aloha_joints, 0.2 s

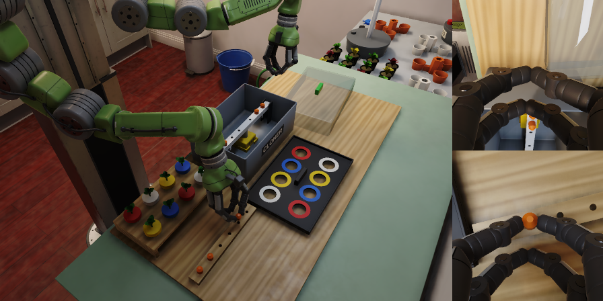R joints -22 -8 48 60 137 97 -84, 564 -60 53, 38 -9 -92, -22 -97 0, 9, tips 18 -10 146, 18 15 146, -18 6 145, -18 -6 145. L joints 40 -13 81 40 126 154 -100, 416 423 161, 0 -21 -98, 100 1 0, 0, tips 18 8 141, 18 -3 143, -18 -7 143, -18 4 142. Torso joints 806. Base. Camera 857 -464 774, -43 56 -71, 82 58 -3
[0.693, -0.234, 1.422, 0.696, 2.191, 2.680, -1.753, 0.00, 0.018, 0.008, 0.141, 0.018, -0.003, 0.143, -0.018, -0.007, 0.143, -0.018, 0.004, 0.142, -0.389, -0.140, 0.831, 1.050, 2.397, 1.695, -1.474, 0.07, 0.018, -0.010, 0.146, 0.018, 0.015, 0.146, -0.018, 0.006, 0.145, -0.018, -0.006, 0.145, 0.806, 0.000, 0.000, 0.000]

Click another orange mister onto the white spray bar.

[0.693, -0.234, 1.422, 0.696, 2.191, 2.680, -1.753, 0.02, 0.018, 0.013, 0.144, 0.018, -0.007, 0.146, -0.018, -0.009, 0.145, -0.018, 0.008, 0.144, -0.390, -0.140, 0.829, 1.050, 2.398, 1.693, -1.473, 0.00, 0.018, 0.000, 0.142, 0.018, 0.000, 0.140, -0.018, -0.007, 0.140, -0.018, 0.006, 0.140, 0.806, 0.000, 0.000, 0.000]
